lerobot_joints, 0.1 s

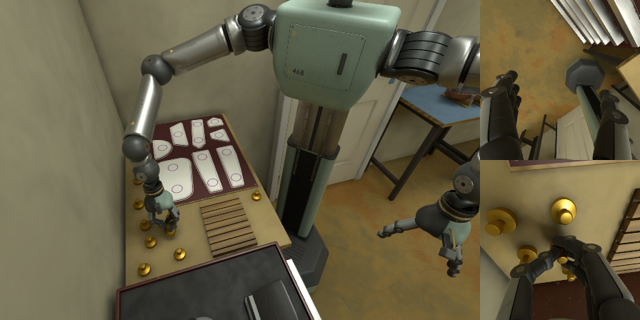R joints 63 50 -90 79 -56 -4 -24, 548 -302 898, 8 21 -98, -75 65 8, 4, tips 0 -9 143, 23 -3 143, 0 13 146, -23 7 146. L joints 127 75 -135 128 -78 2 -131, 380 382 1115, -1 0 -100, 0 -100 0, 126, tips 0 76 145, 23 -74 147, 0 -74 147, -23 -74 147. Torso joints 921. Base. Camera 866 166 1676, -64 -37 -67, -51 86 2
{"right_j1.pos": 62.7, "right_j2.pos": 49.6, "right_j3.pos": -90.0, "right_j4.pos": 78.6, "right_j5.pos": -56.3, "right_j6.pos": -4.0, "right_j7.pos": -23.7, "right_grip.pos": 3, "right_thumb_x.pos": 0.0, "right_thumb_y.pos": -8.9, "right_thumb_z.pos": 143.3, "right_index_x.pos": 23.0, "right_index_y.pos": -2.7, "right_index_z.pos": 143.3, "right_middle_x.pos": 0.0, "right_middle_y.pos": 12.8, "right_middle_z.pos": 145.9, "right_ring_x.pos": -23.0, "right_ring_y.pos": 6.7, "right_ring_z.pos": 145.8, "left_j1.pos": 127.5, "left_j2.pos": 75.1, "left_j3.pos": -134.9, "left_j4.pos": 127.9, "left_j5.pos": -78.1, "left_j6.pos": 2.3, "left_j7.pos": -130.6, "left_grip.pos": 100, "left_thumb_x.pos": 0.0, "left_thumb_y.pos": 75.7, "left_thumb_z.pos": 144.9, "left_index_x.pos": 23.0, "left_index_y.pos": -74.1, "left_index_z.pos": 146.5, "left_middle_x.pos": 0.0, "left_middle_y.pos": -74.1, "left_middle_z.pos": 146.5, "left_ring_x.pos": -23.0, "left_ring_y.pos": -74.1, "left_ring_z.pos": 146.5, "t1.pos": 920.7, "forward.pos": 0.0, "left.pos": 0.0, "turn_left.pos": 0.0}

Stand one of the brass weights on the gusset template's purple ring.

{"right_j1.pos": 63.8, "right_j2.pos": 56.0, "right_j3.pos": -88.8, "right_j4.pos": 88.5, "right_j5.pos": -59.1, "right_j6.pos": -5.2, "right_j7.pos": -21.8, "right_grip.pos": 0, "right_thumb_x.pos": 0.0, "right_thumb_y.pos": 1.1, "right_thumb_z.pos": 139.3, "right_index_x.pos": 23.0, "right_index_y.pos": -2.6, "right_index_z.pos": 143.0, "right_middle_x.pos": 0.0, "right_middle_y.pos": 5.0, "right_middle_z.pos": 143.1, "right_ring_x.pos": -23.0, "right_ring_y.pos": 0.1, "right_ring_z.pos": 143.0, "left_j1.pos": 127.6, "left_j2.pos": 75.3, "left_j3.pos": -134.9, "left_j4.pos": 128.1, "left_j5.pos": -78.2, "left_j6.pos": 2.2, "left_j7.pos": -130.6, "left_grip.pos": 100, "left_thumb_x.pos": 0.0, "left_thumb_y.pos": 75.8, "left_thumb_z.pos": 144.9, "left_index_x.pos": 23.0, "left_index_y.pos": -74.1, "left_index_z.pos": 146.5, "left_middle_x.pos": 0.0, "left_middle_y.pos": -74.1, "left_middle_z.pos": 146.5, "left_ring_x.pos": -23.0, "left_ring_y.pos": -74.1, "left_ring_z.pos": 146.5, "t1.pos": 920.8, "forward.pos": 0.0, "left.pos": 0.1, "turn_left.pos": 0.0}
